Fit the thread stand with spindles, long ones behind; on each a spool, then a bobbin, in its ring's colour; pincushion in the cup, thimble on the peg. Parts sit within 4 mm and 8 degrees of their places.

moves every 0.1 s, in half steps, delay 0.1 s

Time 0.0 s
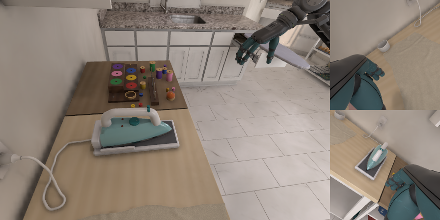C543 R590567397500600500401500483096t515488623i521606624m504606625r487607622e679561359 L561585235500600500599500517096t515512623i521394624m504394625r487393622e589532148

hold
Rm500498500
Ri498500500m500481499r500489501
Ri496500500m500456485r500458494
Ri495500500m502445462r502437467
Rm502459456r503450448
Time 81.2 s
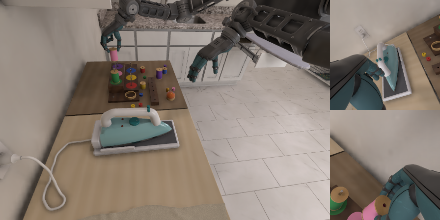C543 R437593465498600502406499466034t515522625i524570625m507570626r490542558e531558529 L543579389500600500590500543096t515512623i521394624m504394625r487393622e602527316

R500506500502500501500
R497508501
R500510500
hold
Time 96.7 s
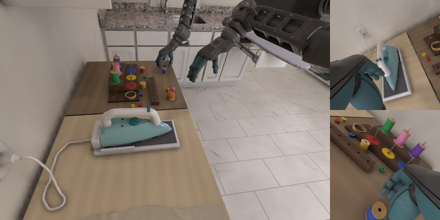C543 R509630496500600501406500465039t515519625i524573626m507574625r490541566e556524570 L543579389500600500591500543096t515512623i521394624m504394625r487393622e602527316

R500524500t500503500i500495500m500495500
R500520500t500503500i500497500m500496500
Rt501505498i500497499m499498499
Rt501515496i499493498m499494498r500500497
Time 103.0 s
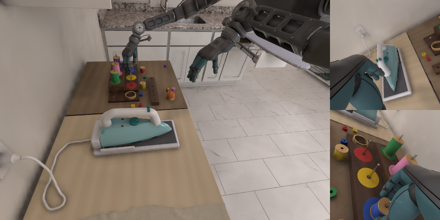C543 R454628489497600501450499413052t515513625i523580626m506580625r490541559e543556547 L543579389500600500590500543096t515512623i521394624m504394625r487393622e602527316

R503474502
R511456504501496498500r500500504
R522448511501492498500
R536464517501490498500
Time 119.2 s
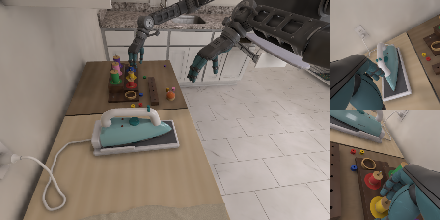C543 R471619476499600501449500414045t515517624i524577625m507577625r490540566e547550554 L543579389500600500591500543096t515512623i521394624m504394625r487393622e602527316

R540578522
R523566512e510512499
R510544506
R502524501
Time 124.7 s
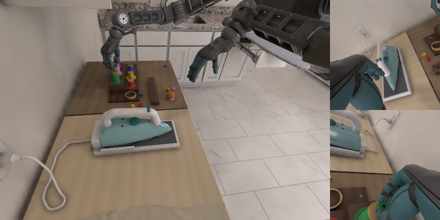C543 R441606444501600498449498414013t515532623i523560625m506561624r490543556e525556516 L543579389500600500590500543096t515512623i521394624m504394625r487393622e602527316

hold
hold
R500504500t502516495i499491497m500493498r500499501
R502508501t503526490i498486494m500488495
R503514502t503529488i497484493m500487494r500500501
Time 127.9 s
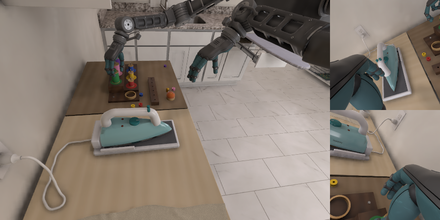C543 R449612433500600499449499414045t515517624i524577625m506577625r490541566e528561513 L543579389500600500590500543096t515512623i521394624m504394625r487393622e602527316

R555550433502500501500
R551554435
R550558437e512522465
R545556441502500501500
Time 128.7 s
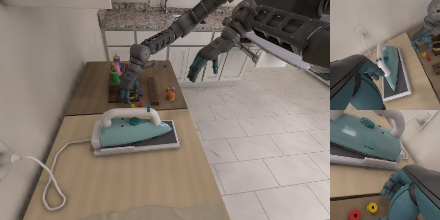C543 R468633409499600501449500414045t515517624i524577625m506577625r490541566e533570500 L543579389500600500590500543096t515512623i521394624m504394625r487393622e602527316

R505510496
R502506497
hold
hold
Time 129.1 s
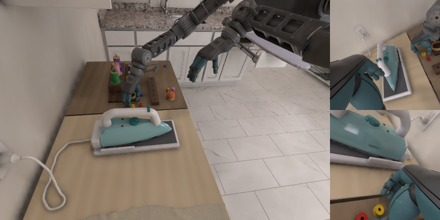C543 R468635408499600501449500414045t515517624i524577625m506577625r490541566e533570499 L543579389500600500591500543096t515512623i521394624m504394625r487393622e602527316

hold
hold
R499506502t500511500i500489500m500488500
R496512502t500512500
R499516502t500511500i500488500m500487500
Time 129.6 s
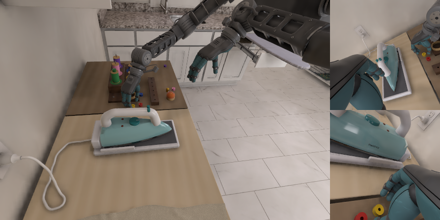C543 R468636409499600501449500414029t515525624i524569625m506568626r490541566e534570499 L543579389500600500590500543096t515512623i521394624m504394625r487393622e602527316

R500518500t500503500i500495500m500494500
R500518500t500503500i500496500
R500514500t500501500i500499500
Rt500504499i500498500m500497499r500500499
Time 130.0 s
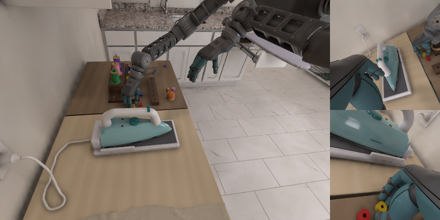C543 R468639409499600501449500414018t515530624i524563625m506562626r490541566e534571498 L543579389500600500590500543096t515512623i521394624m504394625r487393622e602527316

R500502500t500503500m500499500r500499500
R500502500t500504499m500497499
Rt500507498i499497499m500496498r500500497
Rr500500497
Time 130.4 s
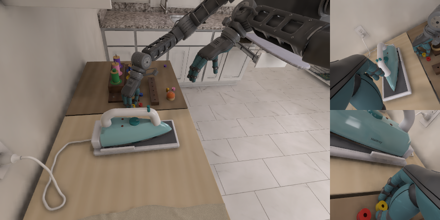C543 R468640409499600501449500414015t516532624i524562625m506560625r490540565e534571498 L543579389500600500591500543096t515512623i521394624m504394625r487393622e602527316

R500498500i500496499r500500497
R501486503m500497499r500500497
R499472509
R493452526t500507498r500500497
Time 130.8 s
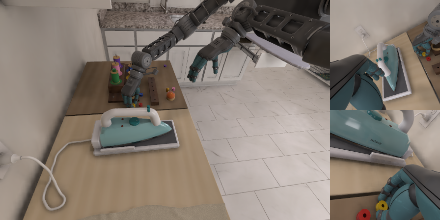C543 R468637409499600501449500414014t516532624i524561625m507560625r490540561e534571499 L543579389500600500591500543096t515512623i521394624m504394625r487393622e602527316

R488436547i499497499m499496499r500501497
R487434569t500506499
R485444582
R483454590t500507499i499496499r500501498
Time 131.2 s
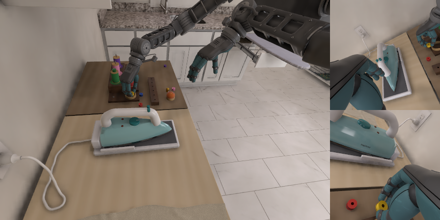C543 R466624422499600501449500414014t515532624i524561625m506559625r490541558e533567513 L543579389500600500591500543096t515512623i521394624m504394625r487393622e602527316

R481460594t500507498i499497499m500497499
R482468596t500505498m500498499r500501499
R481474598t500504499i500498500r500500501
R481480598t500503500m500499500r500500503
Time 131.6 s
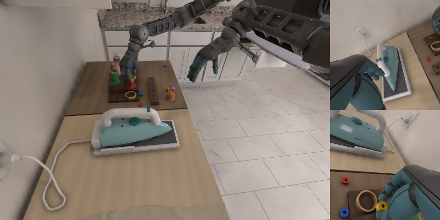C543 R462617443499600501449500414014t515531624i523562625m506560625r490542557e534562529 L543579389500600500591500543096t515512623i521394624m504394625r487393622e602527316

R481486598t500505499m500498499e511466563
R483494595t500505499
R483502586t500503499m500499499
R488512563t500502499i500499499r500499501
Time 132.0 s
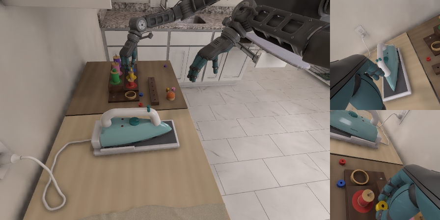C543 R458615462499600501449500414015t515531624i524562626m506560625r490542559e537556540 L543579389500600500591500543096t515512623i521394624m504394625r487393622e602527316

R493516538t500501499r500499502
R497514517m501499500r500499503
R499512506t500505499i499498500
Rt501509498i499496499m500496499r500500499
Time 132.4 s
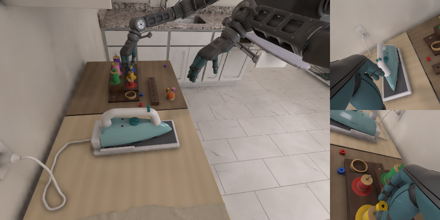C543 R457618468499600501449500414015t515531624i524562625m507560625r490541562e538556542 L543579389500600500590500543096t515512623i521394624m504394625r487393622e602527316

Rt501511497i499495498m499495498r500500497
Rt500509498i499495498
Rt500507498i499496499m500496499r500501497
Rm500497499
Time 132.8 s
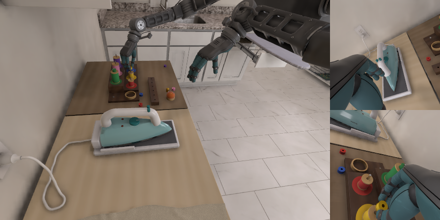C543 R457618468499600501449500414013t515532624i523562625m506559625r490541559e538556542 L543579389500600500590500543096t515512623i521394624m504394625r487393622e602527316

Rr500501498
Rt500506499r500501499
Rt500505499i500497499m500498499
Rt500504499r500500501
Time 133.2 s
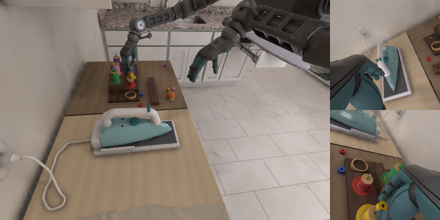C543 R457618468499600501449500414014t515532624i523561625m506559625r490543557e538556542 L543579389500600500591500543096t515512623i521394624m504394625r487393622e602527316

R501504503500500504500t500504499i500498499m500499499
R500506504499500506500t500503500r500499502
R501506505i500499500m500499500r500499502
R499504502499500502500t500504499i500498500r500499502
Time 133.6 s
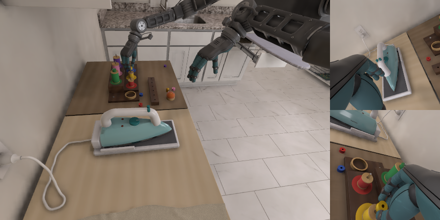C543 R457619468497600500449499414015t515531625i524562625m506560625r490542559e539556543 L543579389500600500591500543096t515512623i521394624m504394625r487393622e602527316

R498506499
R500508500t500503499r500500501
Rt500502499i499499499r500500501
Rt500501500i499499500r500500502
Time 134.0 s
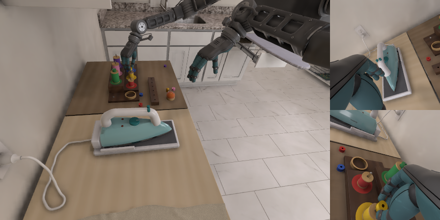C543 R457620468496600500449498414015t515531624i524562625m506560626r490541561e540556543 L543579389500600500590500543096t515512623i521394624m504394625r487393622e602527316

hold
Rt500503499i500498500
Rt501505498m500498499
R500504500t501512497i499494498m500495498
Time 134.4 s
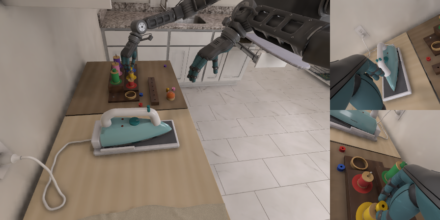C543 R457620468496600500449498414015t515531624i524562626m506560626r490541562e540556543 L543579389500600500590500543096t515512623i521394624m504394625r487393622e602527316

R500506500t502519494i499490497m500491496r500500498
R503512499t503525490i498487495m500488494r500500497
R506518501t502523491
R506524501m499489495r500501497
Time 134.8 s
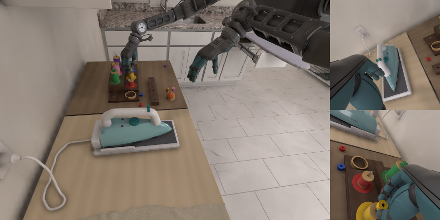C543 R457621468496600500449498414011t516534624i524561625m507558625r490541560e540557543 L543579389500600500591500543096t515512623i521394624m504394625r487393622e602527316

R506526501t502522492
R504526500t502521492m499490496r500501497
R503524502i498488496
R503520502t502520493i498490497m500491497r500501498
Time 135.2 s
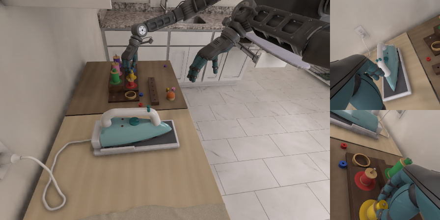C543 R457624468496600499449497414011t515533624i524560625m506558625r490542556e540558542 L542579389500600500590500543096t515512623i521394624m504394625r487393622e602527316

R503518502t502519494m500492497
R502510501
R500504500i498492497m499492496
R502502501t501518494i498491497m499493497
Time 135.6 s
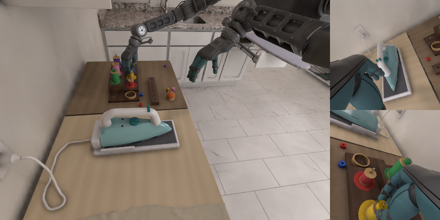C543 R457624468496600500450498414012t516533624i524561625m506558625r490543555e540558541 L543580389500600500590500543096t515512623i521394624m504394625r487393622e602527316

Rt501517494
Rt501516495
Ri498491497
Rt500512496i499493498m500495498
R500502500t500504499i500498499m500498499
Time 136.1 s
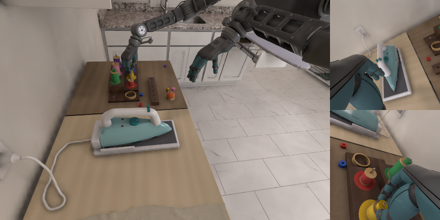C543 R457624468496600500449498414012t516532624i524561625m506558625r490543555e540558541 L543579389500600500591500543096t515512623i521394624m504394625r487393622e602527316

Rt500499500i500501500m500501500
Rt500497500i500503500m500503500
Rt500495500i500505500m500505500
Rt500484500i500516500m500516500r500498504
R500498500t500484500i500513500m500520500r500499505
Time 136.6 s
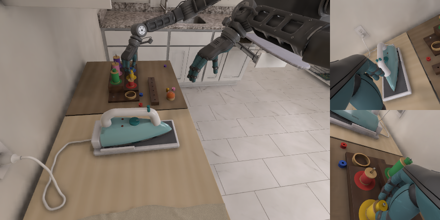C543 R457624468496600500449498414026t516525624i524569625m506564624r490543556e540558541 L543579389500600500591500543096t515512623i521394624m504394625r487393622e602527316

R500488500t499491500m501521500r500500506
R503478499m501507500r500499506
R522474495500496500500m500498500
R547478488500492500500t500501500m500495501r500498504
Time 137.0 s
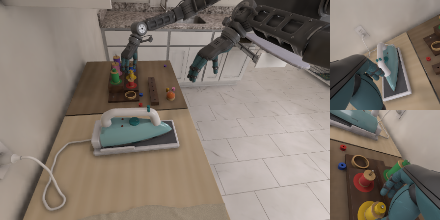C543 R459621468496600500450498413047t515516624i524577625m506580625r490541564e540556543 L543579389500600500591500543096t515512623i521394624m504394625r487393622e602527316

R574488482501488498500
R589496476501486498500r500500501
R597502474501486498500m500499500
R599506475499486497500
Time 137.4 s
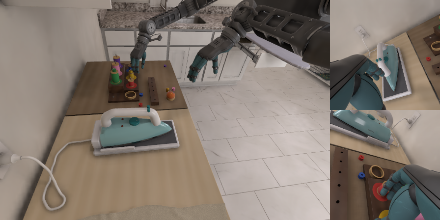C543 R476619463497600500459499409045t515517624i524577625m506577626r490540566e545553550 L543579389500600500591500543096t515512623i521394624m504394625r487393622e602527316

R599508475499484497500
R598512473501484498500
R598514473501486498500
R597516474501486498500
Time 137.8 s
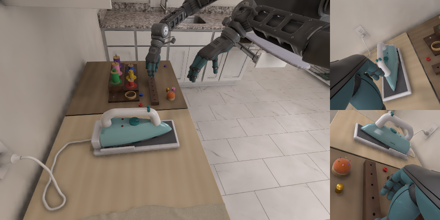C543 R497622457498600500469500405045t515517624i524577625m506577625r490540566e549552555 L543579389500600500590500543096t515512623i521394624m504394625r487393622e602527316

R596522476501484498500
R593526474499484497500
R582534477499488497500
R565538481501490498500
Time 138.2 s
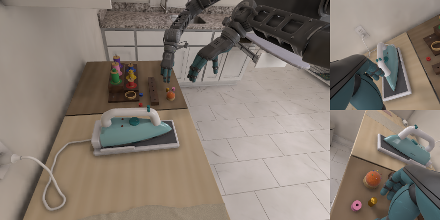C543 R517627452499600501479501402045t515517624i524577625m506577625r490540566e553555555 L543579389500600500590500543096t515512623i521394624m504394625r487393622e602527316

R538536488
R515530495500496500500
R502522501
R499514502
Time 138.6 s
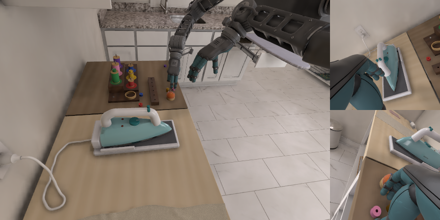C543 R522634451500600501482501402045t515517624i524577625m506577625r490540566e555558554 L543579389500600500590500543096t515512623i521394624m504394625r487393622e602527316

R500506500
hold
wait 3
R500506500t500512500i499488500m500488500
R499512502
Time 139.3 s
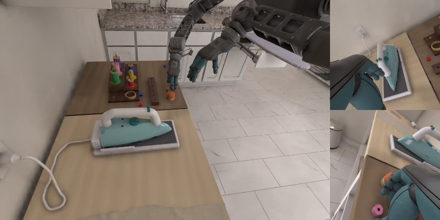C543 R522635451500600501482501402044t515517624i524577625m506576625r490540566e555559554 L543579389500600500591500543096t515512623i521394624m504394625r487393622e602527316

R500516500t500511500i500488500m500487500
R500518500t500504500i500495500m500494500
R500518500t500503500i500496500
R500514500t500500499i500499500m500499500
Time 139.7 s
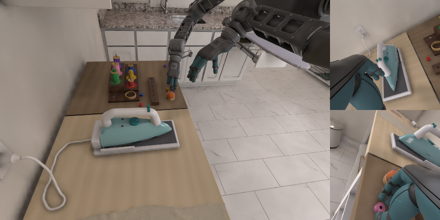C543 R522638451500600501482501402019t515529624i524563625m506562626r490540566e556560553 L543579389500600500590500543096t515512623i521394624m504394625r487393622e602527316

R500508500t500505498i500497499m500497498r500500499
Rt500502500i500499500m500499500r499500500
Rt500506499i500497499m500497499r500500499
Rt501509498i499495499m500495498r500500497
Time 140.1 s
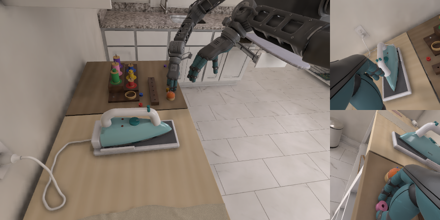C543 R522640451500600501482501402016t515531624i524562625m506561625r490540565e556561552 L543579389500600500590500543096t515512623i521394624m504394625r487393622e602527316

Rt501510497
R500498500r500500497
R500486500t501508498r500500497
R500470500
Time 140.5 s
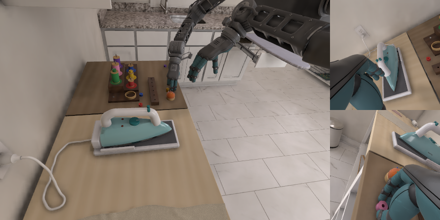C543 R522639451500600501482501402013t515533624i524561625m506560625r490540562e556560553 L543579389500600500591500543096t515512623i521394624m504394625r487393622e602527316

R499454502t501507499m500496499r500501497
R493444503500502500500t501506499m500497499r500501497
R469446505500504500500i499497499
R444452508500506500500t501504498i500498499m500498499r500501498
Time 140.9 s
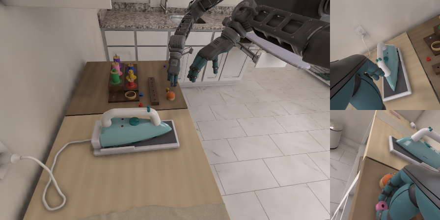C543 R521629451499600501481501402014t515532624i524561625m507560625r490541558e554555555 L543579389500600500591500543096t515512623i521394624m504394625r487393622e602527316

R420456513500510500500t500503499i500499499r500501500
R409458515500512500500t500502500i500499500m500499500r500500502
R404460517500512500500t500504499i499498499
R402460516500512500500t501508498i499496499m499497499r500500501
